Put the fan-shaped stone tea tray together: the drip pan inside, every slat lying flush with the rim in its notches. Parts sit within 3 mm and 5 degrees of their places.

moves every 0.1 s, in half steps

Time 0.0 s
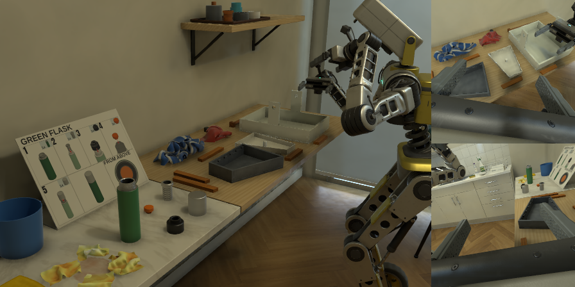C519 R604605737457507410410501543110e676651768 L598568666454550574589522541110e607591578

hold
hold
R499498494504498500500
R496496486509494499500
R494494478515488498500e478478529
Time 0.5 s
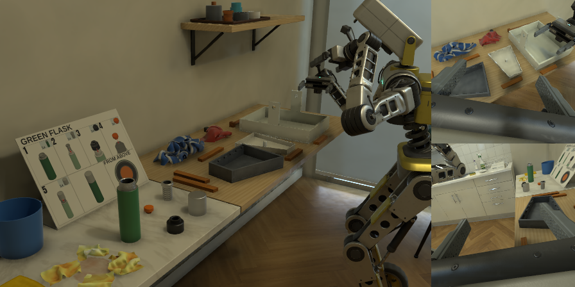C519 R604604736459510409409499541110e675650769 L598568666454550574589522541110e607591578

R493494472521486497500e473466544
R492496470525486495500e467458550
R493502472531486493500e464450554
R491510477537486492500e465438558
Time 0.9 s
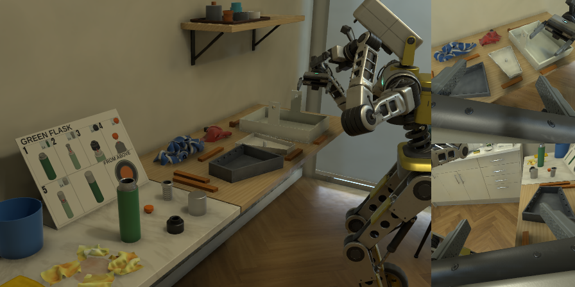C519 R602604729470528409405496530110e668641779 L598568666454550574589522541110e607591578

R493516488542490489500e469426562
R494522501543494486500e476420561
R493526516545500485500e483416559
R493528532545506485500e493414555
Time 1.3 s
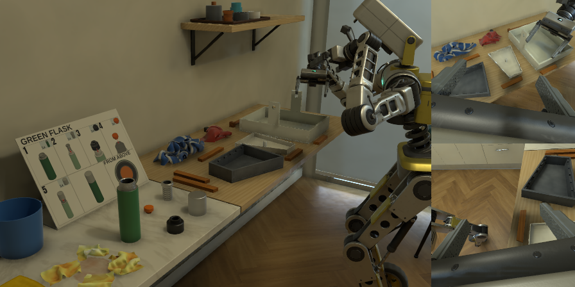C519 R600608729479559422403497524110e662624792 L598568666454550574589522541110e607591577

R492528546542510485500e502414550
R493526560539514484500e510418545
R497522567536518486500e518424538
R499518568530520487500e523434531
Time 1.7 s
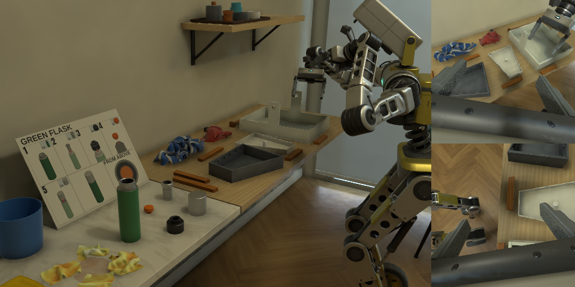C519 R599614741480581445406500533110e664606802 L598568666454550574589522541110e607591578

R502514566524518490500e522446522
R504510558520516491500e522456517
R504506546515514494500e516466511
R503504533510510497500e514478508
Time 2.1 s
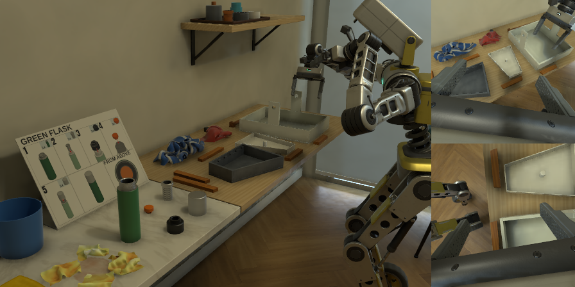C519 R600616753480590460411500545110e669597806 L598568666454550574589522541110e607591577

R503502517505506497500e510488506
R501500506e500498500
Re497498499
hold
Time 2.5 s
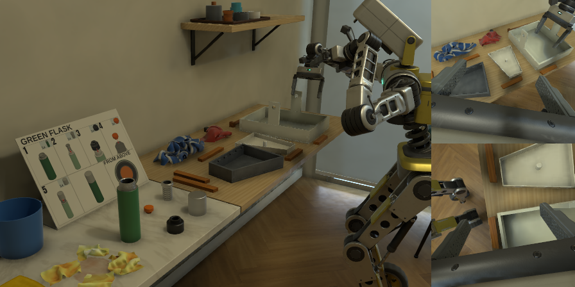C519 R600616756480591463412500547110e670595807 L598568666454550574589522541110e607591577

hold
B500500501
B500500506
B500500515
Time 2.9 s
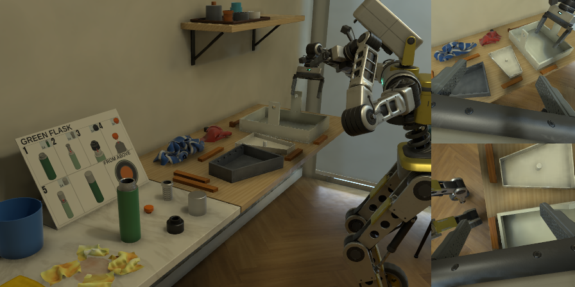C519 R600616755481591463412500547110e669595807 L598568666453550573588522541110e607591577

B500500525
R499500498 B500500534
B500500543
R499500498 L501500497 B500500551
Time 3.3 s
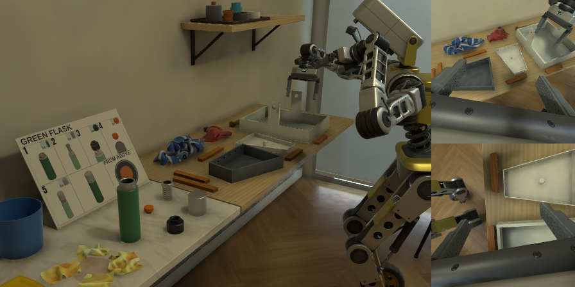C519 R593616746484591461407500538110e657595804 L600568657447550568584522550110e618591570

B500500559
B500500565
R499500498 B500500570
B500500574
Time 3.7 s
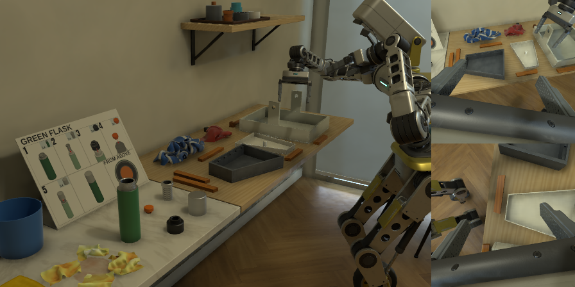C519 R581616726492591459402500520110e633595796 L606568641435550557573522565110e640591558

B500500578
B500500581
B500500582
B500500581
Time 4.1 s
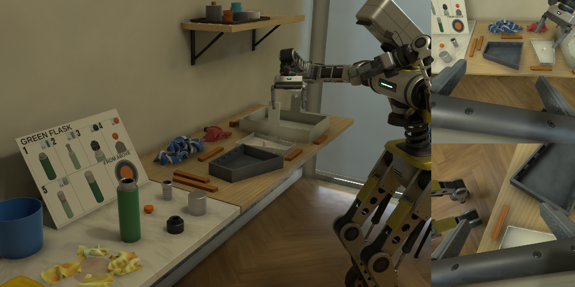C519 R573616700502591458400500495110e607595779 L617568622423550540555522580110e671591550

B500500580
B500500577
B500500574
B500500569
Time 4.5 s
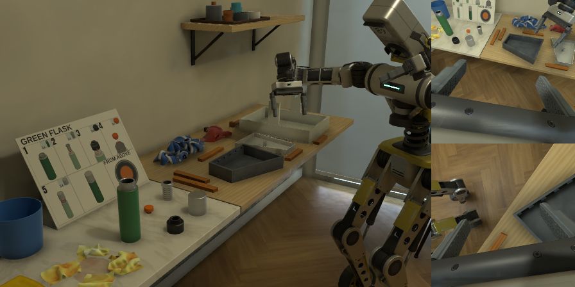C519 R572616672512591460404500472110e586595758 L633568607416550521535522591110e701591550

B500500564
B500500557
B500500550
R499500503 B500500541
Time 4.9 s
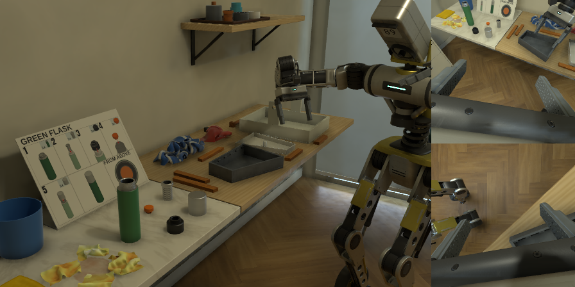C519 R575616652519591463410500456110e574595739 L646568599413550506519522596110e723591554

B500500532
L498500501 B500500523
B500500514
R499500503 L498500501 B501500505
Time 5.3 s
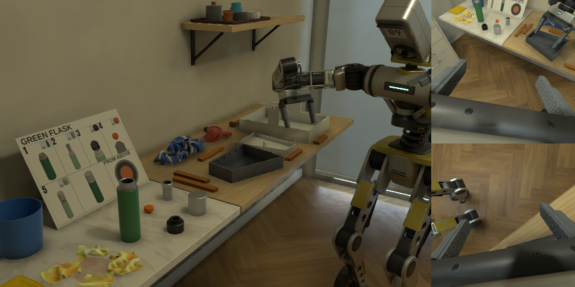C519 R577616644521591464414500449110e569595730 L652568596413550499511522597110e733591557

B506500501
B514500500
B524500500
R498502497 B534500500
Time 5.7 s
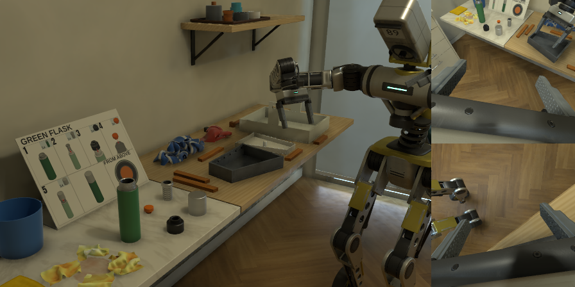C519 R573616641521591464414500449110e565595727 L648568593413550499511522597110e728591554

B542500500
B549500500
B555500500
B560500500
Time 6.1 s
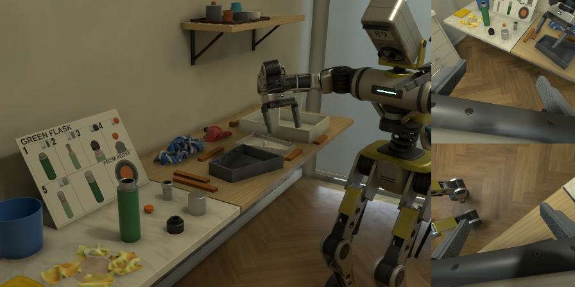C519 R558616627521591464414500449110e550595713 L633568579413550499511522597110e713591540

B564500500
B567500500
B569500500
B570500500
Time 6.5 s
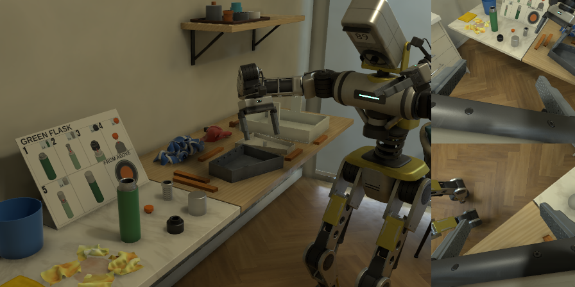C519 R536616607521591464414500449110e529595693 L611568559413550499511522597110e692591521

B569500500
B567500500
B564500500
B559500499
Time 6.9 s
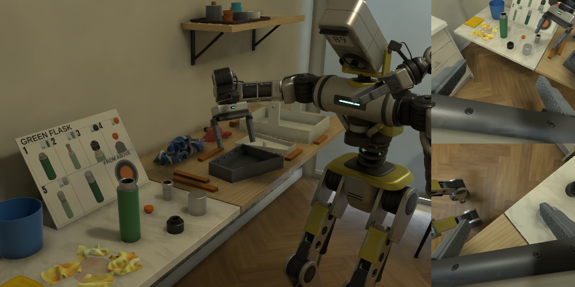C519 R515616588522591464414500449110e507595674 L590568540413550499511522597110e670591501

B553500499
B547500500
B540500500
B531500500
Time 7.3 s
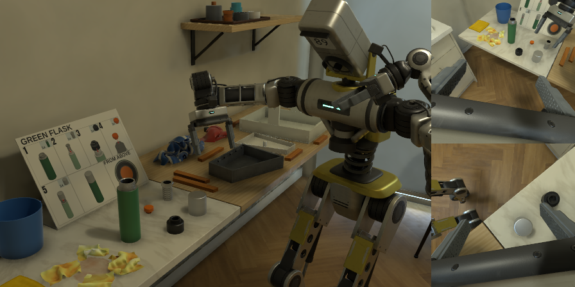C519 R499617574522591464414500449110e492595660 L574568526413550499512522597110e654591487

B522500500
B513500500
hold
B500500496
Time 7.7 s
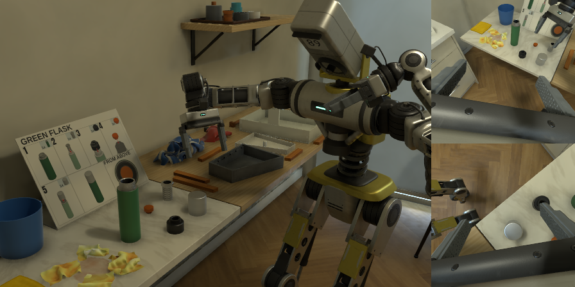C519 R494617569522591464414500449110e487595656 L569568521413550499512522597110e650591482

B499500490
B500500482
B501500476
L498500501 B501500470
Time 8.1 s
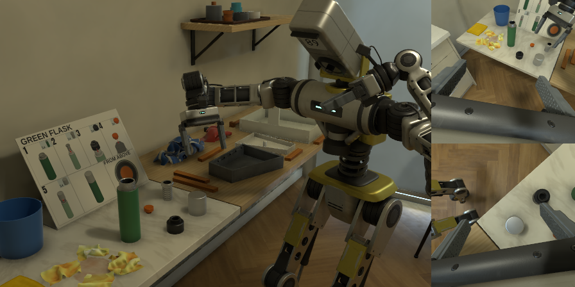C519 R493616575520591463411500454110e490595661 L565568523413550503516522596110e644591481

R501500502 B500500464
B500500457
B500500451
R498500501 B500500446
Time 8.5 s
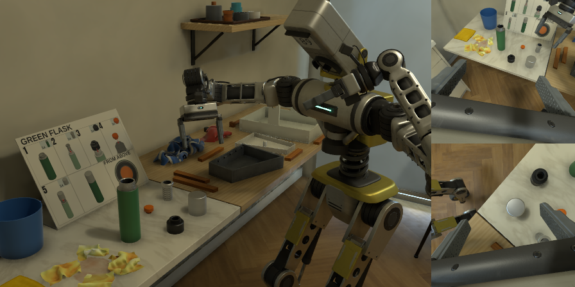C519 R490616590515591461406500465110e498595676 L555568529414550514528522593110e628591477

B500500442
B500500437
L498500501 B500500432
B500500428
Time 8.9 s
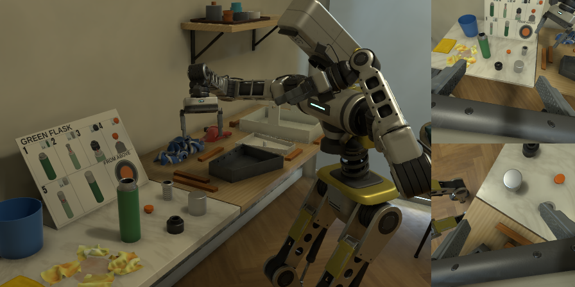C519 R489616612507591459401500483110e513595695 L542568540419550530545522586110e603591475

B500500425
B500500422
R501500502 B500500419
B500500417
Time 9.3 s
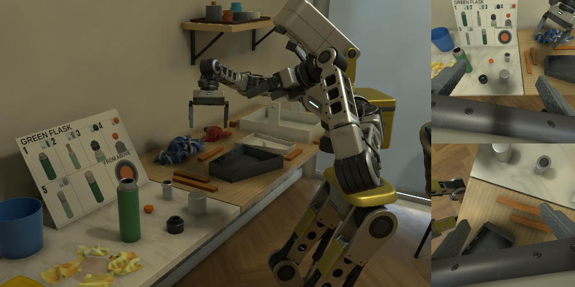C519 R494616638497591458400500507110e537595714 L529568556428550548564522574110e573591479

B500500416
B500500416
B500500415
B500500415
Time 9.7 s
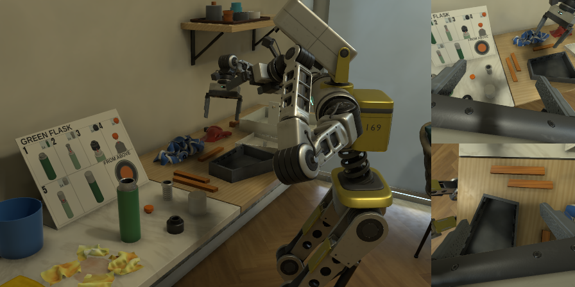C519 R506616666487591460405500532110e566595728 L519568577442550565581522555110e542591491

B500500415
B500500417
B500500418
B500500421
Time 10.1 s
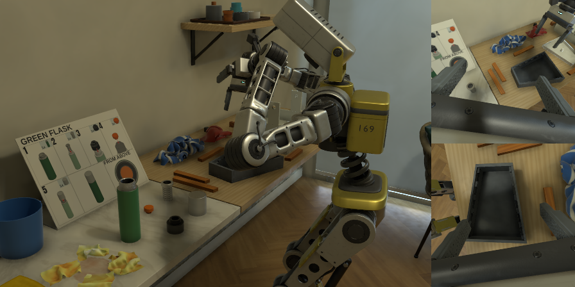C519 R525616688477591465416500554110e598595733 L515568600460550577592522533110e516591510

B500500423
B500500427
B500500430
B500500434
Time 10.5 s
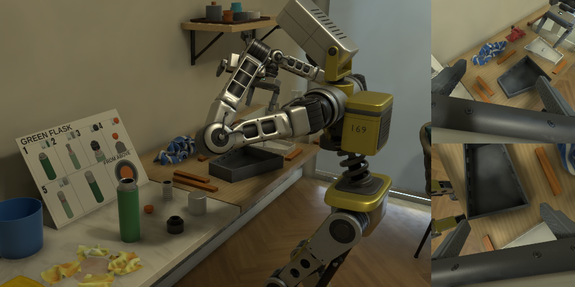C519 R545616704470591470430500572110e627595732 L516568620478550584597522512110e497591533

B500500439
R499500498 B500500444
L499500498 B500500449
B500500454
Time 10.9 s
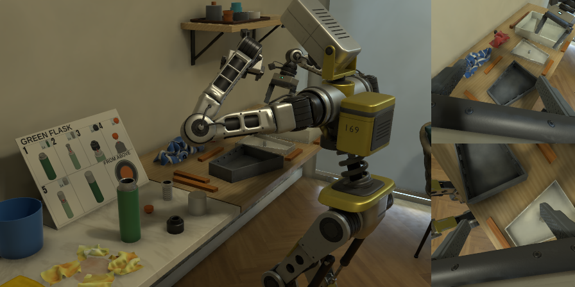C519 R563616713465591476444500583110e648595726 L520568635493550586597522495110e486591552

B500500460
R498500501 B500500466
B500500473
B500500479
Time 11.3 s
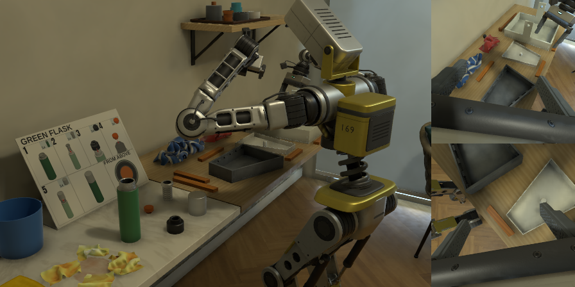C519 R575616717463591480453500588110e661595721 L524568644502550587596522485110e482591565

B500500486
R499500498 L499500498 B500500493
hold
hold
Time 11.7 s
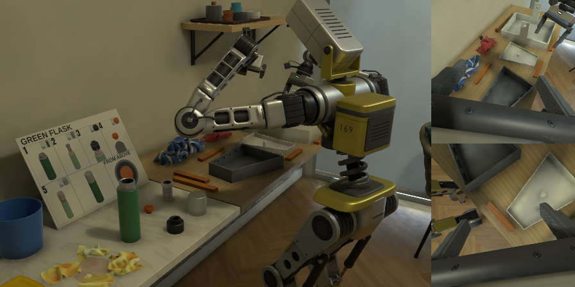C519 R577616717463591481455500589110e664595719 L524568646505550587596522482110e481591568

hold
hold
R490516511500502500460 L485510509498498501460
R478534522500504500460 L466522520497494499460
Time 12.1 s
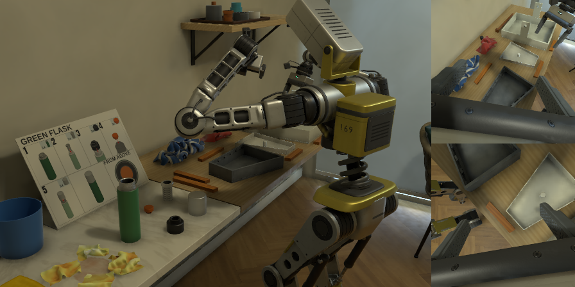C519 R577617718462591481455500590105e663595719 L523568646504550586596522483110e481592568

R466554536500508500460 L446536530492484498460
R458566546500512500467 L433546535487474498460
R453576554500516500500 L428552536485468497466
R449580556500518500500 L430558532484466496500
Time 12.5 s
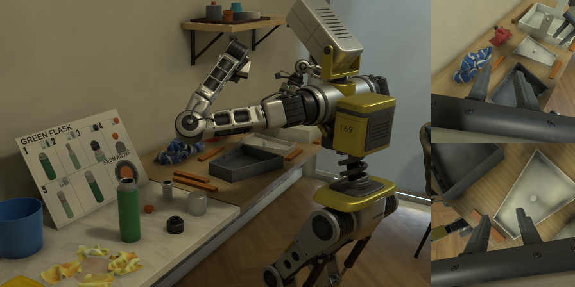C519 R568631727461591484463501593041e657601720 L510578653491557582598519497036e481595567

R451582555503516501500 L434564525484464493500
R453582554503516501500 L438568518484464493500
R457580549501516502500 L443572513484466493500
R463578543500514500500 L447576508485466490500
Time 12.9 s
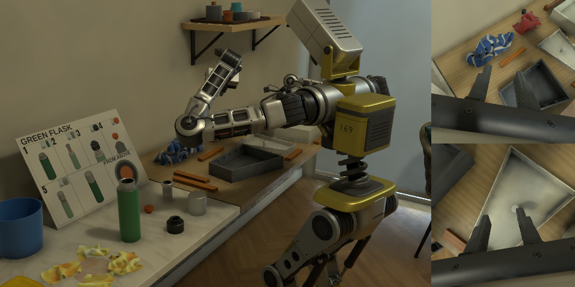C519 R558649739460591489474501597041e647607720 L497592658475567570597515520036e481598569

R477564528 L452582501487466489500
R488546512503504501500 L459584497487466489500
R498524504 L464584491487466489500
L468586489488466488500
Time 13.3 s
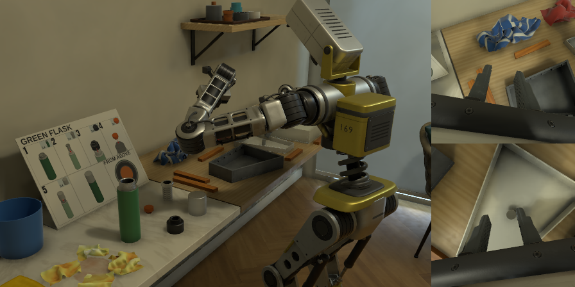C519 R555659742459591491478500597041e643611719 L487610657465576554590511543036e482603569

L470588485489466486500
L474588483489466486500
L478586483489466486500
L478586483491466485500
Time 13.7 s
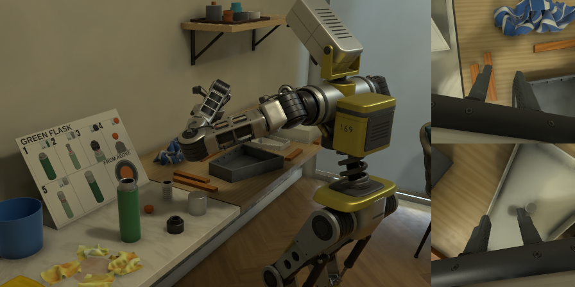C519 R555659742459591491478500598041e644611719 L481629654462584539577506564036e484609568

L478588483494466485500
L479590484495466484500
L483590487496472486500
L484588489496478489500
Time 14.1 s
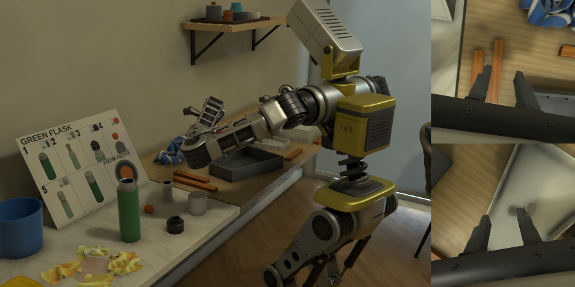C519 R555659742459591491478500598041e644611719 L477649651464590526560501580036e487615567

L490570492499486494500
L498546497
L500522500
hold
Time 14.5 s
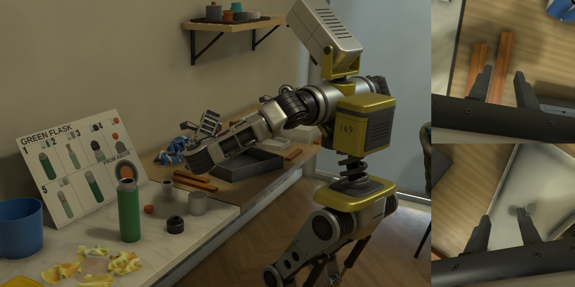C519 R555659742459591491478500598041e644611719 L476660650465591523555500584036e489618566

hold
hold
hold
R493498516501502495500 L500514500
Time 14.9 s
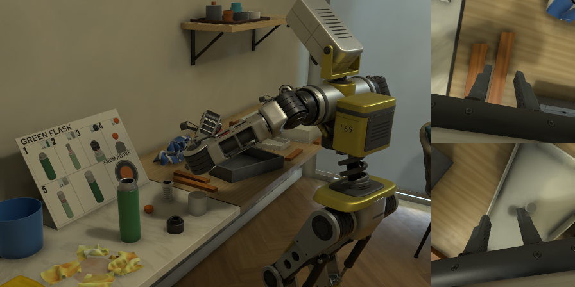C519 R555659742459591491478500598041e644611719 L476660650465591523555500584036e489618566

R485498534502502487500 L501528497
R478510550504502479500 L501538497499498498500
R479526554505504474500 L501540497
R487538538505504476500 L500534500
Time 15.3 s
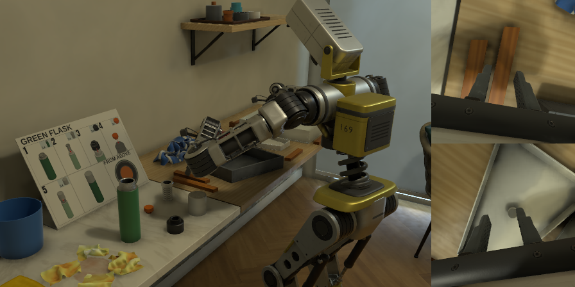C519 R551662752472596494480501598041e629608719 L476667649465591522554500584036e490620565

R497544518504502484500 L502524499500500500464
R501540506 L502512499
R501530502
R500516500502500499500
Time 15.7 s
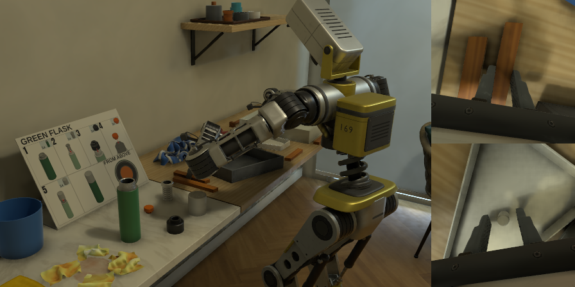C519 R551669754479598495481500598041e622609717 L476670649465591522554500584025e490621565

R500506500
hold
R500500500500500500460
hold
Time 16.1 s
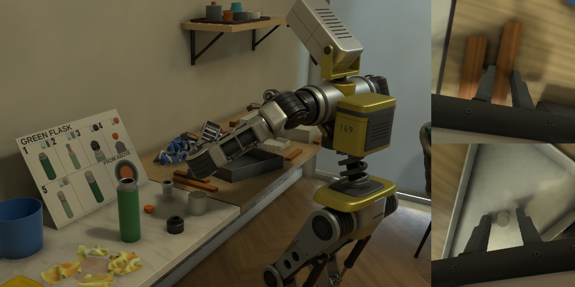C519 R551670754479598496481500598029e622609717 L476670649465591522554500584025e490621565

hold
hold
hold
hold
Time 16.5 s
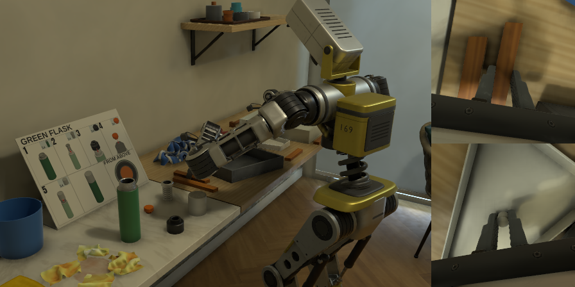C519 R551670754479598496481500598017e622609717 L476670649465591522554500584025e490621565

R500480500 L500482500
R499458498 L500458500
R497430490 L500424493
R494416478500502500500 L504404486
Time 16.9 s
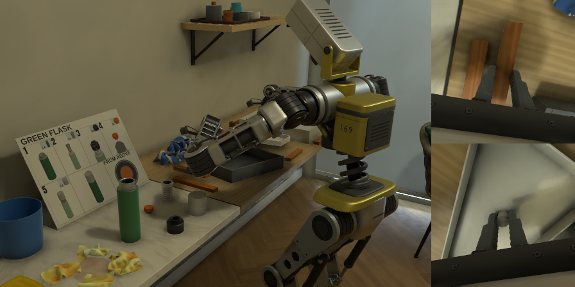C519 R550662753479598496481500598017e624606718 L476661649465591522554500584025e489618565

R486424457500510500500 L503396477
R482446441500522500500 L503396473
R481468439500530500500 L504394467
R484482445498534501500 L505396465
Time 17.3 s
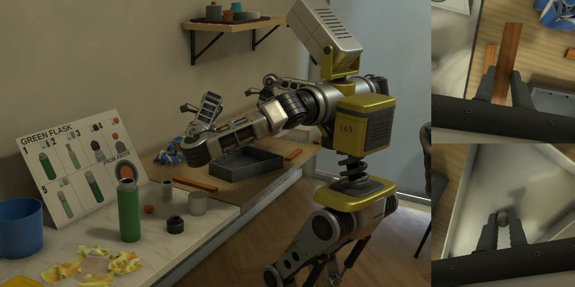C519 R547650742479598500495499600017e627603720 L477639643465591523554500584025e486610562

R486490448498538501500 L505400465
R484494449499538498500 L504408467e489450486
R483496447499536498500 L504428472e492450486
R485498446498536501500 L502452480e496462489
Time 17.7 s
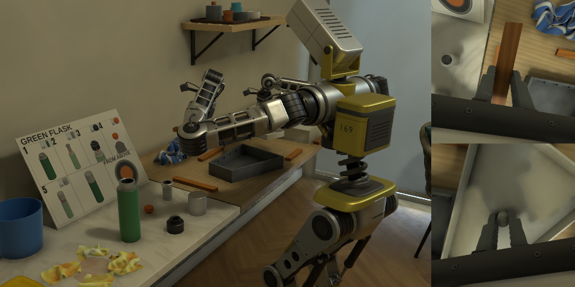C519 R543648731480598505523500597017e625604719 L478620636465591522554500584025e484600560

R485498446498538501500 L501476490e499480494
R483498447500538500500
R483498447500536500500
R485498446500536500500
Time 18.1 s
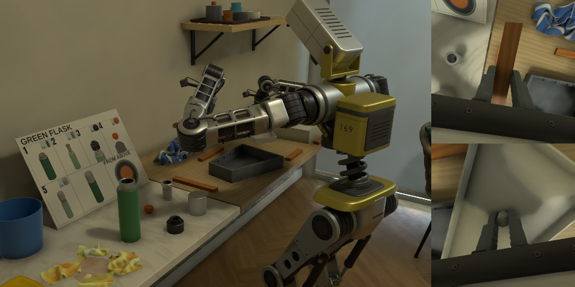C519 R540648720482598510548500587017e621606718 L478617635465591522554500584025e483597559

R486498448500538500500
R486498448499538498500
R485498446499536498500
R485498446500536500500
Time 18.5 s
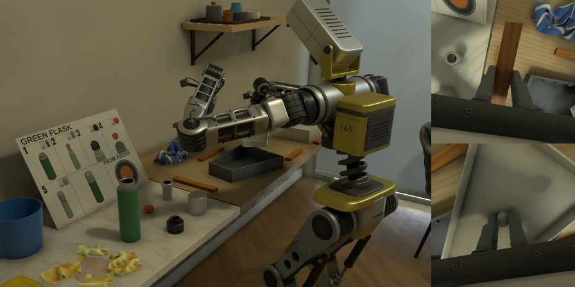C519 R537647708486598514571500571017e614607715 L478617635465591522554500584025e483597559

R485498446500538500500
R485496446500538500500
R486496445500536500500e461496481
R486498445500536500500e462476487
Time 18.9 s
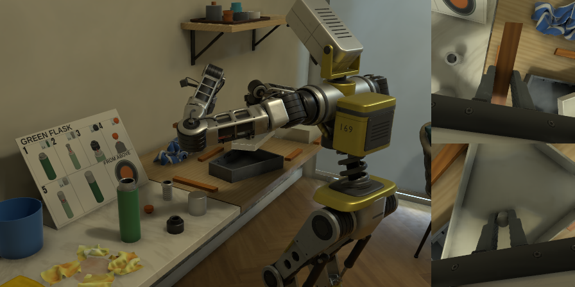C519 R534647697490598518588500548017e606608711 L478617635465591522554500584025e483597559

R485500446500536500500e460466487 L500498500
R485500446500538500500e460466484
R485502446498538501500e459476478
R486506448498536501500e460480475
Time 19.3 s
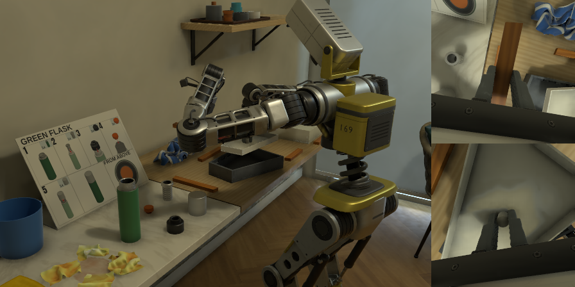C519 R530647685495598520598500522017e597601707 L478616635465591522554500584025e483597559

R487518447500532500500e461494470
R487530450500526500500
R492534467500514500500
R497528488
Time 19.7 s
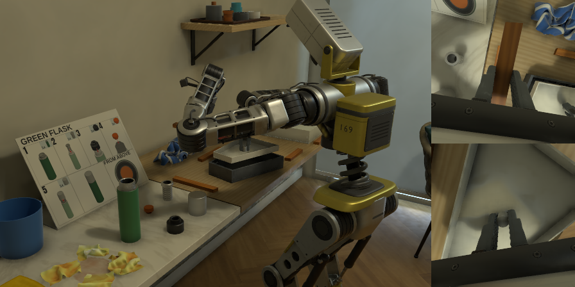C519 R528653675500598521600500503017e590603701 L478616635465591522554500584025e483597559

R499516498
hold
L500500500
hold
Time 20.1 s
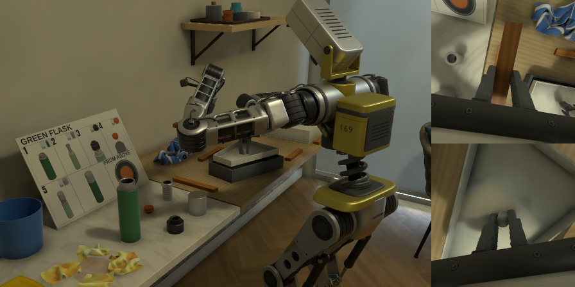C519 R528655675499598521600500504017e590604700 L478616635465591522554500584025e483597559

hold
R501502502500502500500
R500506500
R500516500
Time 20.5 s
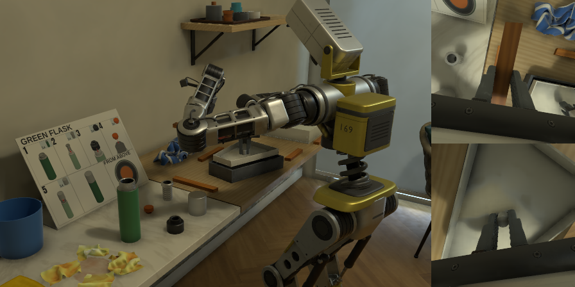C519 R528656675500598520600500503017e590604700 L478616635465591522554500584025e483597559

R500522500
R501526502
R500528500
R500532500
